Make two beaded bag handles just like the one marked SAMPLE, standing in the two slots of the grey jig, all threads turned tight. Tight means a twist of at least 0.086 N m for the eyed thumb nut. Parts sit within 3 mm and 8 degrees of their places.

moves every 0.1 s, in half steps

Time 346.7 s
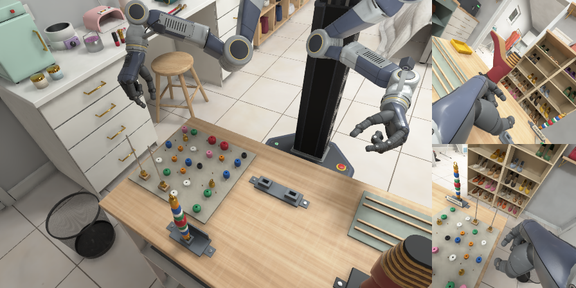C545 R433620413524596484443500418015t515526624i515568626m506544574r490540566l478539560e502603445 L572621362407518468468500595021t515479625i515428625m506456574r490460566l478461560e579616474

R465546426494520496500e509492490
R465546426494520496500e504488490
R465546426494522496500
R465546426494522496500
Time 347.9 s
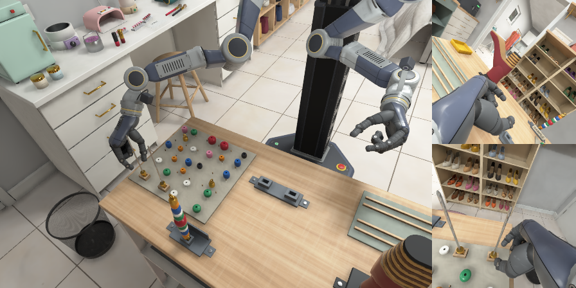C545 R424647380525593471424500435015t515526624i515568626m506544574r490540566l478539560e501601444 L572621362407518468468500595021t515479625i515428625m506456574r490460566l478461560e579616474

hold
hold
hold
R511514491
R519528484
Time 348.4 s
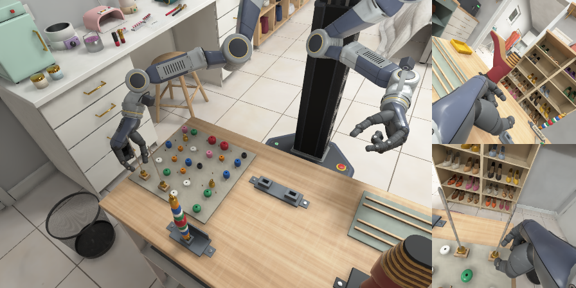C545 R426649379525593471424500435015t515526624i515568626m506544574r490540566l478539560e502601444 L572621362407518468468500595021t515479625i515428625m506456574r490460566l478461560e579616474

R516532487
R509528494
R503518501
hold
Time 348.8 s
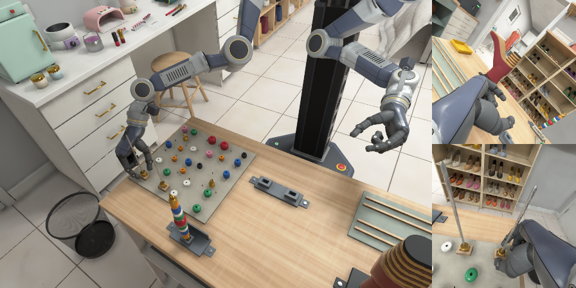C545 R427655378525593471424500435015t515526624i515568626m506544574r490540566l478539560e502603445 L572621362407518468468500595021t515479625i515428625m506456574r490460566l478461560e579616474

hold
Rt500505500i500494500
hold
Rt500505500i501493500
Rt500504500i501493500
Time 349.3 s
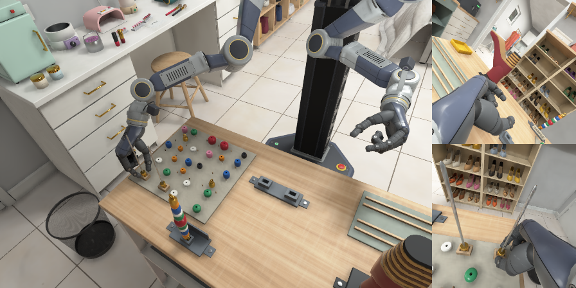C545 R427655378525593471424500435008t515530624i515562626m506544574r490540566l478539560e502603445 L572621362407518468468500595021t515479625i515428625m506456574r490460566l478461560e579616474

Rt500504500i501493500
Rt500504500i500498499
Rt500503499i501494498
Rt500507498i501490497m500500498r500500498l501500498
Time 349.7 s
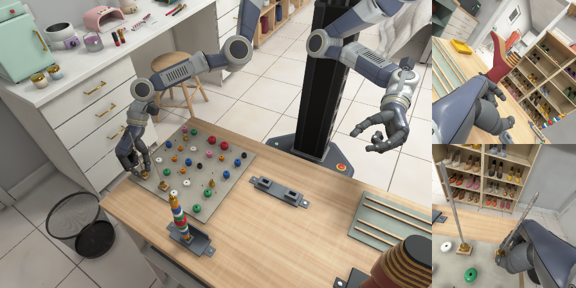C545 R427655378525593471424500435005t515532625i516560626m506544574r490540566l478539560e502603445 L572621362407518468468500595021t515479625i515428625m506456574r490460566l478461560e579616474

Rt501511496i502486495m500500497r500500497
R503498501m500500497r500500497l501500497
Ri502488496m500500497r500500497
Rm500500497r500500497l501500497
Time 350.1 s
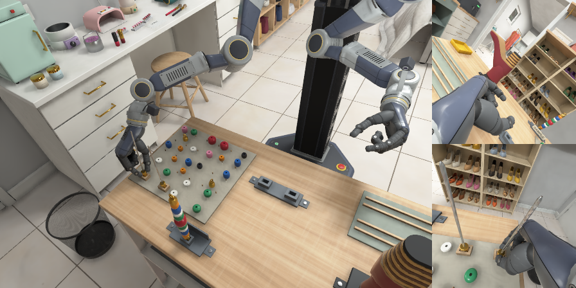C545 R427655377525593471424500435004t515532624i516558626m506544571r490540563l479539557e502603445 L572621362407518468468500595021t515479625i515428625m506456574r490460566l478461560e579616474

Rm500500497r500500497
hold
Rm500500497r500500497l500500498
hold
hold
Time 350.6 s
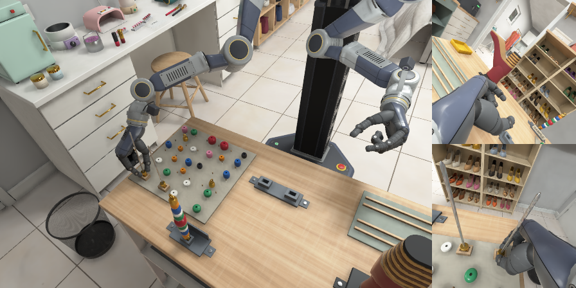C545 R427655377525593471424500435003t515533624i516558626m506544567r491540559l479539553e502603445 L572621362407518468468500595021t515479625i515428625m506456574r490460566l478461560e579616474

Rm500500497r500501498l500501498e494510511
Re489516520
Re489516520
R503496501m500501498r499501499l500501499e488514518
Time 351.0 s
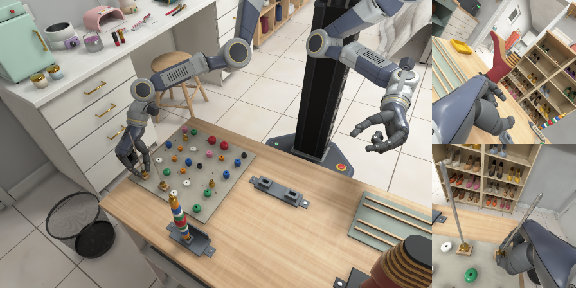C545 R427655377525593471424500435003t515533624i516558626m507544564r491541557l479540551e501606448 L572621362407518468468500595021t515479625i515428625m506456574r490460566l478461560e579616474

R503480501e491510515
R504460500e497502503
R520442502r500502499l500501500
R544432502
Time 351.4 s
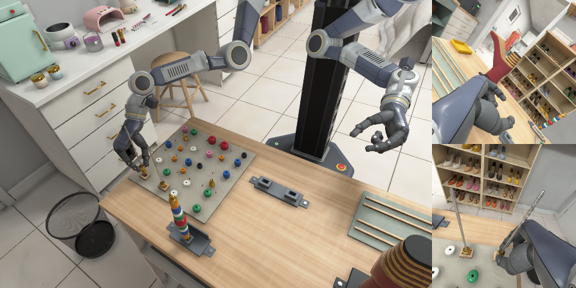C545 R428647378524593471424500435004t515533624i516558626m507545563r490542556l478541551e502608449 L572621362407518468468500595021t515479625i515428625m506456574r490460566l478461560e579616474

R571452504
R592480504
R601496504
R601500504
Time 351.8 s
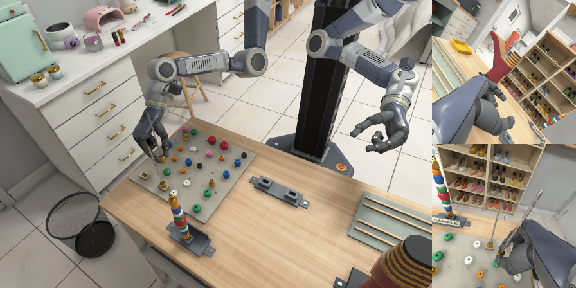C545 R447641378524593471424499435004t515533624i516558626m507545563r490543556l478542551e515616452 L572621362407518468468500595021t515479625i515428625m506456574r490460566l478461560e579616474

R601500504
R602500502
R602500497
R601500493
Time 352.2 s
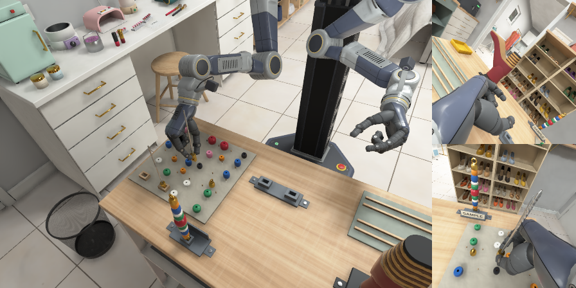C545 R469641379524593471424499435004t515533624i516558626m507545563r490543556l478542551e528624461 L572621362407518468468500595021t515479625i515428625m506456574r490460566l478461560e579616474

R598500486
R598498480
R595498474e536504514
R596500470
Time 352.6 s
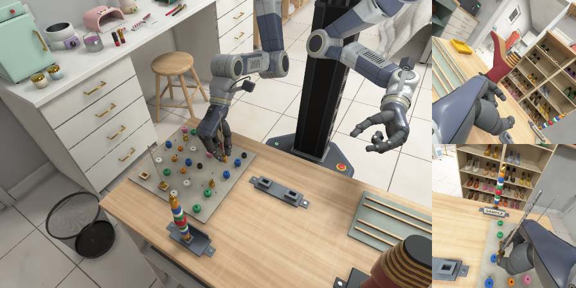C545 R491641375524593471424499435004t515533624i516558626m507545563r490543556l478542551e537627467 L572621362407518468468500595021t515479625i515428625m506456574r490460566l478461560e579616473

R594498466
R594498466
R593498464
R592500465
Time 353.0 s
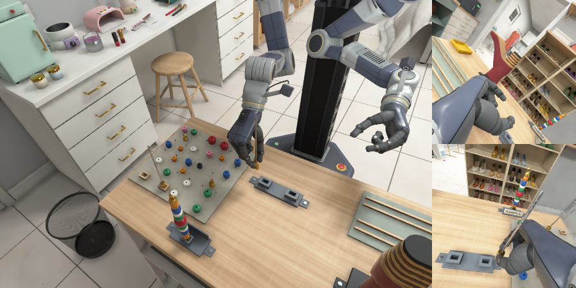C545 R512641367524593471424500435004t515533624i516558626m507545563r490543556l478542551e542627467 L572621362407518468468500595021t515479625i515428625m506456574r490460566l478461560e579616473

R580508468
R565516469
R543522474
R526524479
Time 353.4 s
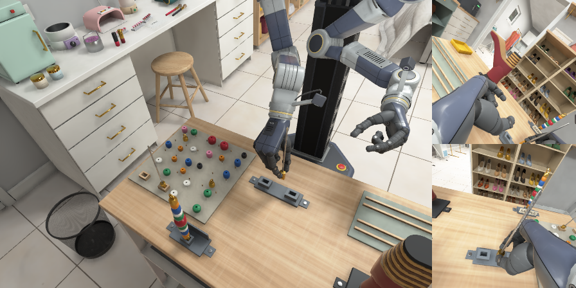C545 R527644360524593471424500435004t515533624i516558626m507545563r490543556l478542551e546625465 L572621362407518468468500595021t515479625i515428625m506456574r490460566l478461560e579616473

R512516487
hold
hold
hold
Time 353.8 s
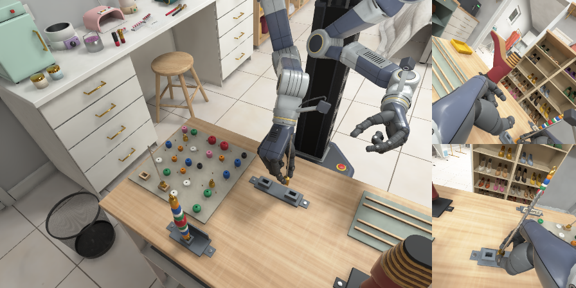C545 R528646358525593471424500435004t515533624i516558626m507545563r490543556l478542551e546625465 L572621362407518468468500595021t515479625i515428625m506456574r490460566l478461560e579616473

hold
hold
R499500503
hold
R499498503
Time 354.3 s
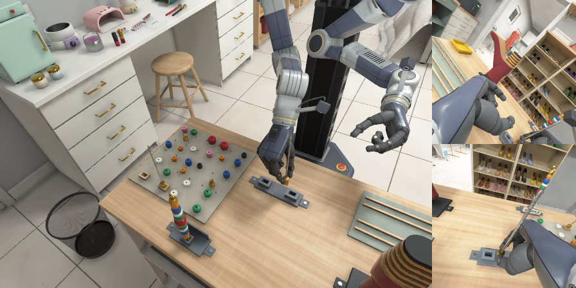C545 R528647358525593471424500435004t515533624i516558626m507545563r490543556l478542551e546625465 L572621362407518468468500595021t515479625i515428625m506456574r490460566l478461560e579616473

hold
hold
R508500493503500501500
R517504482504500500500
R519506477504500500500
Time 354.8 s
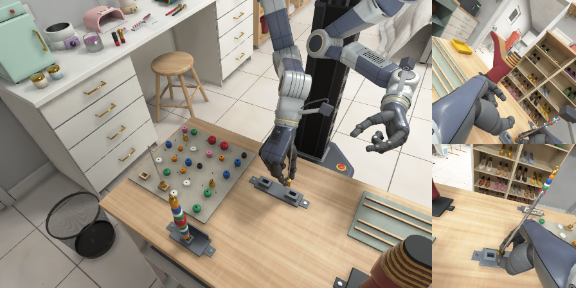C545 R530647356524593473424501435004t515533624i516558626m507545563r490543556l478542551e547623462 L572621362407518468468500595021t515479625i515428625m506456574r490460566l478461560e579616473

R518508480505500502500
R513508488
R506510498
R501512502
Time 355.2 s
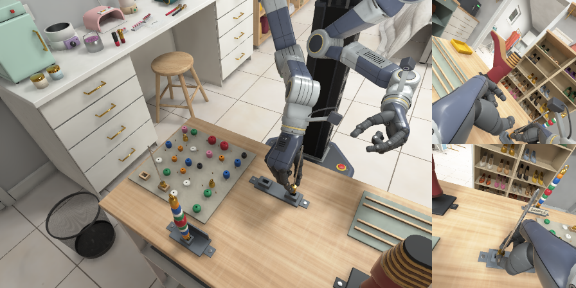C545 R532650353524594475424502435004t515533624i516558626m507545563r490543556l478542551e547621460 L572621362407518468468500595021t515479625i515428625m506456574r490460566l478461560e579616473

R499512503
R501512502
R501514502
R501512502
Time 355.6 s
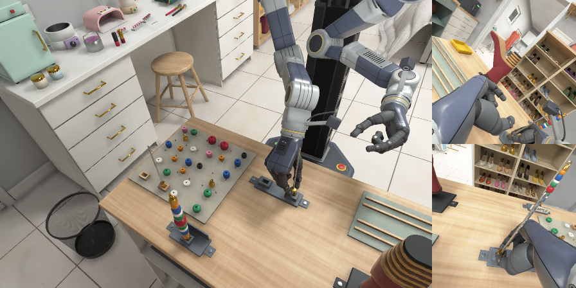C545 R532653353524594475424502435004t515533624i516558626m507545563r490543556l478542551e547622460 L572621362407518468468500595021t515479625i515428625m506456574r490460566l478461560e579616473

R499510503
R499506503
hold
hold
